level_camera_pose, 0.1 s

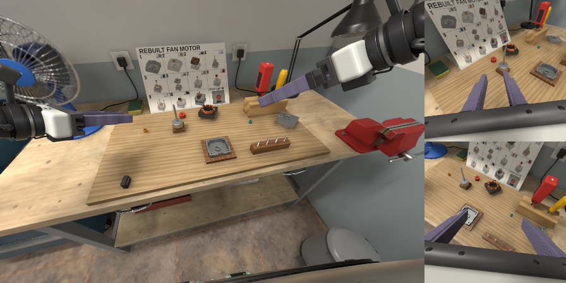R 181 178 348, -43 70 57, 80 0 60, 128. L -271 257 351, 48 49 73, 87 -14 -48, 38. Base. Camera 1330, 0 72 69, 100 0 0
R545544337457570557580500560128 L432564338548549573587486452038 B500500500

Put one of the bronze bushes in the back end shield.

R545545337457570557580500560128 L431574348537557573591491460038
